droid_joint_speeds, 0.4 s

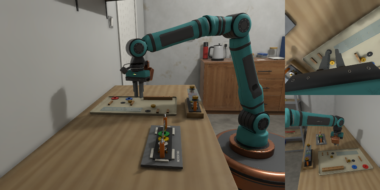R joints -11 15 88 0 77 138, 790 139 896, 0 1 -100, 79 -61 -1, 18. Camera 871 1058 1160, -10 -96 -27, -99 12 -5

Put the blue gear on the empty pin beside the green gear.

[0.32, 0.03, -0.04, 0.00, 0.01, -0.32, 0.84]
